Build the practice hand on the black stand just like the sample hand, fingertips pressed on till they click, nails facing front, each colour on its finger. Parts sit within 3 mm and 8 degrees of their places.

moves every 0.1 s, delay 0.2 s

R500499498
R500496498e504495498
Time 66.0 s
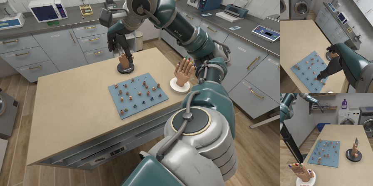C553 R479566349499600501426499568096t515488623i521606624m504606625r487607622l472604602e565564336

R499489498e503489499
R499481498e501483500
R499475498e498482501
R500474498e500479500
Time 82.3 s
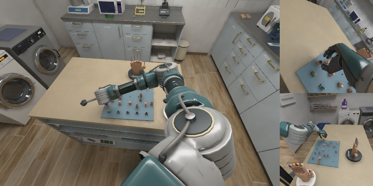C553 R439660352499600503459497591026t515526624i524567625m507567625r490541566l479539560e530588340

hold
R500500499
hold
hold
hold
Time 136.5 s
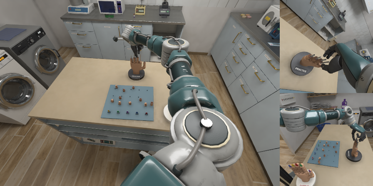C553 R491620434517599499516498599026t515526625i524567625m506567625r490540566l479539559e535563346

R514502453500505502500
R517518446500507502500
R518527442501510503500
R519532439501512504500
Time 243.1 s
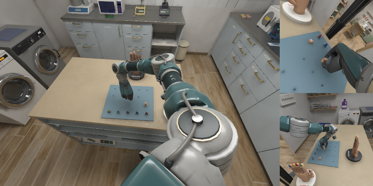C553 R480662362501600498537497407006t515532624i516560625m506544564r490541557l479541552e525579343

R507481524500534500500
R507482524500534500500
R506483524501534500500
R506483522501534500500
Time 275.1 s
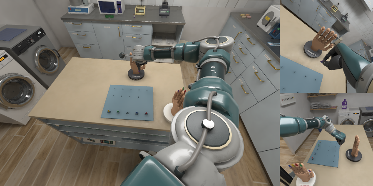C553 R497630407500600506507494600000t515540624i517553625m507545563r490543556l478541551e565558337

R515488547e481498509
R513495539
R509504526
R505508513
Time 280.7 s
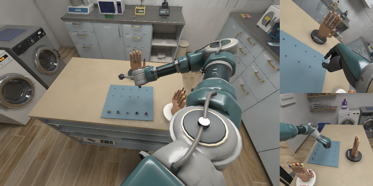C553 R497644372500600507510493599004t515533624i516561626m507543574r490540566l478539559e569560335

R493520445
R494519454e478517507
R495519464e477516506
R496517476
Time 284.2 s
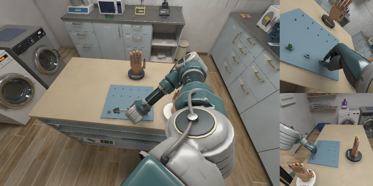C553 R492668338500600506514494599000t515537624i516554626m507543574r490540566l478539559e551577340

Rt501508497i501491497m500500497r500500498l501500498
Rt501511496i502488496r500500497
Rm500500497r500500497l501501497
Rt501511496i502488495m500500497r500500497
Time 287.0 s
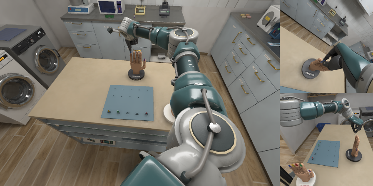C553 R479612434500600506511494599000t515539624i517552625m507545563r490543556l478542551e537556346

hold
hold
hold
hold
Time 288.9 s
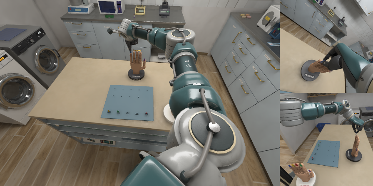C553 R479614435501600509514491599000t515539624i517552625m507545563r490543556l478542551e535557346

R501507498
R501506498
R500505497
R500503497
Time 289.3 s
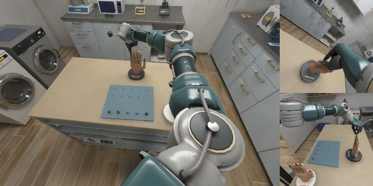C553 R479617436502599511515489598000t515539624i517552626m507545563r490543556l478542551e534558346

hold
hold
hold
Rt501505498i501494498
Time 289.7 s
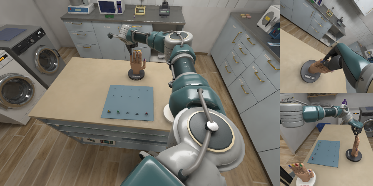C553 R479619435502599511515489598000t515539624i517552626m507545563r490543556l478542551e534559346

R500500498t500501500i500499500
Rt500499500i500501500
Rt500499500i500501500
Rt500498500i500502500
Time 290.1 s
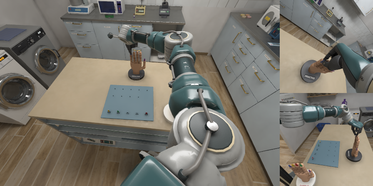C553 R479619436502599511515489598000t515538624i517553626m507545563r490543556l478542551e534559346

Rt500497500i499503500
Rt500495500i499507499m500500502r500498504l501498502
Rt500497500m500499507l500499503
Rm500500505r500498507l501498505
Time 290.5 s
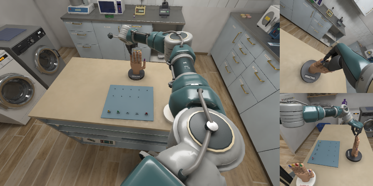C553 R479619436502599511515489598001t515534624i516556626m507545564r490543557l478541552e534559346

Rm500500502r500500504l500499504
Rm499500502r500500504l500500502
Rm499501503l500500502
Rm500501503r500500502
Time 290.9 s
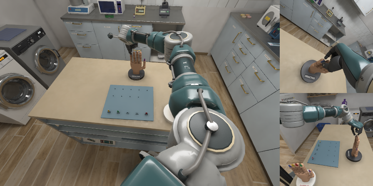C553 R479619435502599511515489598005t515533624i516561625m507544568r490541563l478540557e534559346

R500495497m500500502
R500489497m500500502r500499501l501500501
R497485490r500499501l501500501e503492500
R492485477m500500501
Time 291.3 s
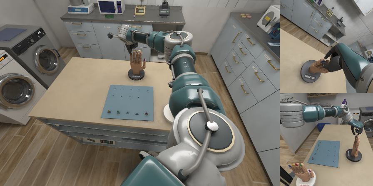C553 R479618435502599511515489598005t515533624i516561625m506545572r490541565l478539558e534559346

R486493460m500499501l500500501
R481505447499500500500
R478517440m500499501
R476525438e503506499
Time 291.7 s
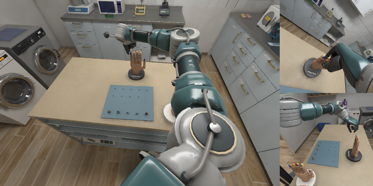C553 R474615422502599511515489598005t515533624i516561625m506544574r490540566l478539559e540556346

R476530438498499500500e498506500
R476531438
R477531438
R477532438498499500500
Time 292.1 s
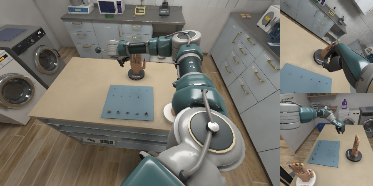C553 R465625398501599510514490598005t515533624i516561625m506543574r490540566l478539560e540559346

R477532439e480515501
R477532440e474514501
R477531440499500500500
R477531440
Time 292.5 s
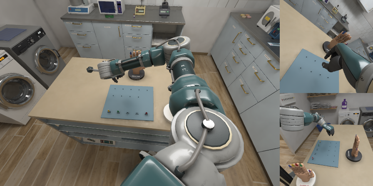C553 R457637377501600508514492599005t515533624i516561625m506543574r490540566l478539560e535564346

R478531442499499500500
R480530445499499500500e467524493
R484527454e471519493
R487525464
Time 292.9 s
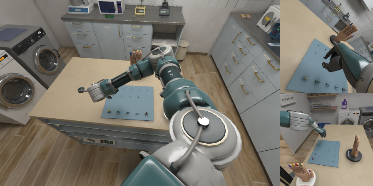C553 R449650353500600507513493599005t515533624i516561625m506543574r490540566l478539560e522572345

R492521477
R496516487
R499509494
hold
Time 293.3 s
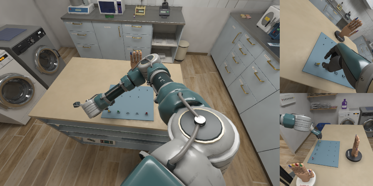C553 R445659341500600507513493599005t515533624i516561625m506543574r490540566l478539560e512580342

hold
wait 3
R500499500
hold
hold
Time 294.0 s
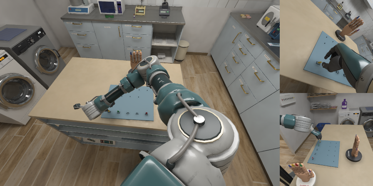C553 R444661340500600506513494599005t515533624i516561625m506543574r490540566l478539560e511581341

hold
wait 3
R500503498
R499507498
R499512498499500500500
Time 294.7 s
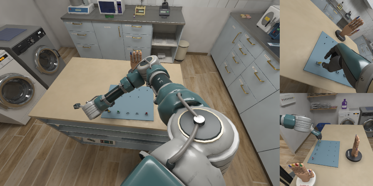C553 R444661340500600506513494599005t515533624i516561625m506543574r490540566l478539560e511582341

R500515499
R501513499
R500508499
R500503499
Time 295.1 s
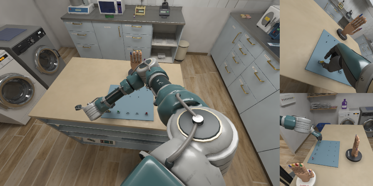C553 R444667340501600505513495599005t515533624i516561625m506543574r490540566l478539560e511584340

hold
hold
R500500498t501502500i500499500
Rt500504500i500497500
Rt500504500
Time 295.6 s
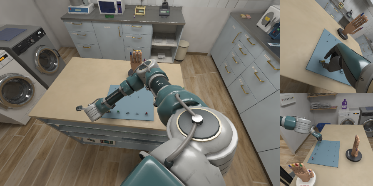C553 R444668340500600505513495599004t515533624i516561625m506543574r490540566l478539560e510585340

Rt500504500i500497500
Rt500504500i500497500
Rt500504500i500497500
Rt500504500i500496500
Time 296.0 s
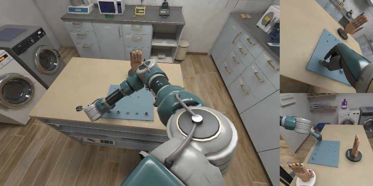C553 R444668340500600505513495599000t515538624i516558625m506543574r490540566l478539560e510585340

Rt500504500i500496500
Rt500502499i500498499
Rt501506497i501494497m500500498r500500499l501500499
Rt501510496i502490496m500500497r500500497l501500497
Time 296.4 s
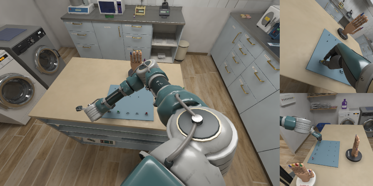C553 R444668340500600505513495599000t515540625i516556626m506543574r490540566l478539560e510585340

Rt501511496m500500497
Rm500500497r500500497l501500497
R501494499m500500497r500500497
R501487500m500500497l500500498e502491504
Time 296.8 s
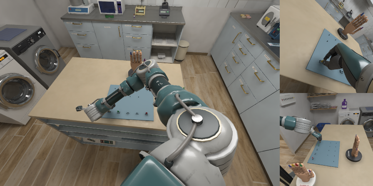C553 R444668340500600505513495599000t515541624i517555625m506544571r490540563l479540557e510585340

R503480506m500500497r500500497l500500498e507485507
R507475515
R514471529m500500497r500501497l500501498
R519469541
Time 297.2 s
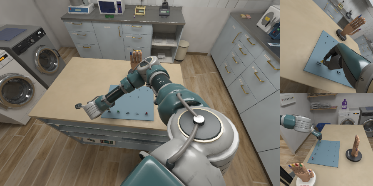C553 R445662342500600506513494599000t515542624i517555625m506544567r490540560l479540554e511582341

R523468549m500500497l500501498e537474509
R524468552e537472507
R524468552m500501498r500501499l500501499
R524469552500499500500
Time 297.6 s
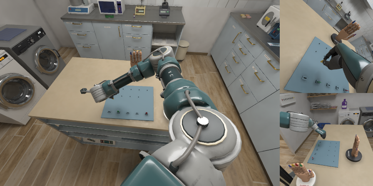C553 R452650359500600506513494599000t515542624i517555625m506544564r490541557l478541552e523573345

R524469552
R524468552r499501499
R524468552e521485498
R524468552e517485498
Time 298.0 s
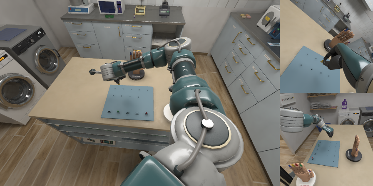C553 R462638381501600505512495599000t515542624i517555625m506545563r490542557l478542551e537564346

R524469553500499501500e514487498
R524469552e511489498
R525468552
R524469551501500500500
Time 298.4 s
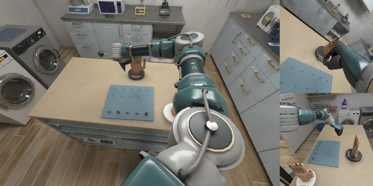C553 R471626403500600505511495599000t515542624i517555625m506545563r489542556l478542551e544559345

R522471548
R519474542t502509497r500501500
R517480534
R513486527
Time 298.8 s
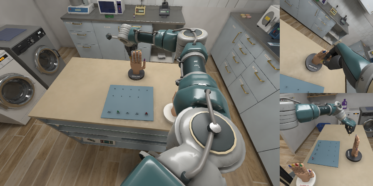C553 R481613426500600505511495599000t515542624i517555625m506545563r490542556l478542551e543555345

R509495517
R505500509
R502502502
hold
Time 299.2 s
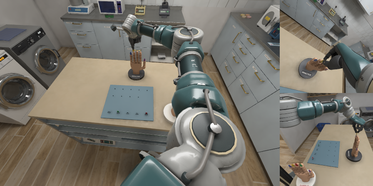C553 R485610434500600505511495599000t515541624i517555625m506545563r490543556l478542551e541555345

R500499498501500500500
hold
hold
hold
